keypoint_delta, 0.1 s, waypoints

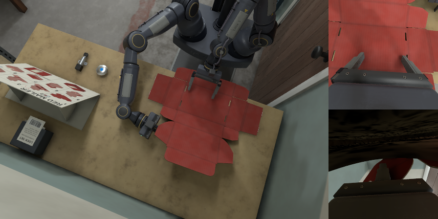R 27 983 140, 87 3 -48, 48 0 87, 0. L 187 1030 363, -23 75 -61, -93 0 36, 110. Base. Camera 1049, 1 97 26, 100 -1 0

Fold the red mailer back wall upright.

R507470518499502499499502499 L501506499501502503501503504 B499501500
